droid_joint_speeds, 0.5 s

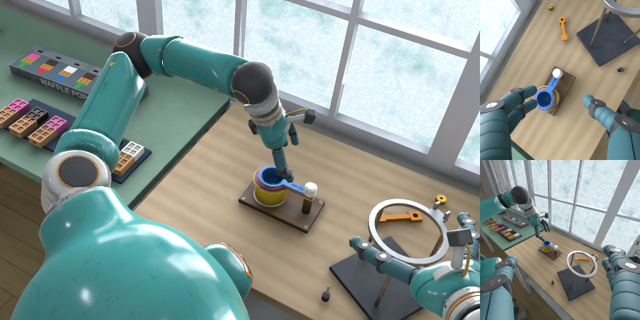R joints 45 69 46 136 -64 89 -75, 293 -226 409, 57 73 -37, 81 -57 11, 126, tips 0 -75 146, 12 74 147, -12 74 147. L joints 96 61 -52 124 -94 93 -54, 434 101 218, 39 -14 -91, -71 -68 -20, 70, tips 0 44 146, 12 -43 147, -12 -43 147. Torso joints 469. Base. Camera -198 -360 988, 51 48 -71, 72 -69 5

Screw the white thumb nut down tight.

done
